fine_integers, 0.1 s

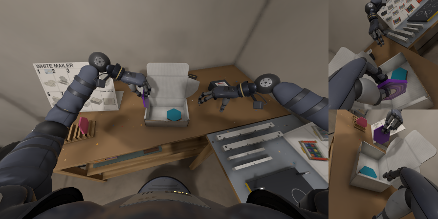R 490 -234 157, 7 19 -98, 35 92 20, 96, tips 15 -12 123, 24 106 124, 6 107 125, -10 41 66, -22 39 60. L 514 104 201, 1 -22 -97, -5 97 -22, 3, tips 15 -37 124, 24 -54 126, 6 -55 125, -10 -43 56, -22 -42 51. Base. Head 1 52. Camera 126 1 586, 62 1 -79, 1 -100 0
48970,-23389,15708,5544,30365,3132,9600,1488,-1209,12304,2383,10554,12438,615,10664,12524,-984,4056,6649,-2154,3869,6030,51363,10355,20139,-830,31194,-3529,284,1504,-3659,12442,2386,-5396,12597,603,-5489,12515,-1010,-4326,5558,-2207,-4157,5100,0,0,0,101,9058

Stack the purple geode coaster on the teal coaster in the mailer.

48943,-23378,15719,5544,30364,3149,9600,1475,-1158,12349,2394,10560,12456,623,10589,12556,-1014,4069,6635,-2134,3889,6061,52541,4672,18846,-405,31052,-4338,0,1729,-5523,11772,2204,-4406,12204,544,-4826,12185,-1023,-4354,5544,-2167,-4157,5095,4,6,-1,103,9053
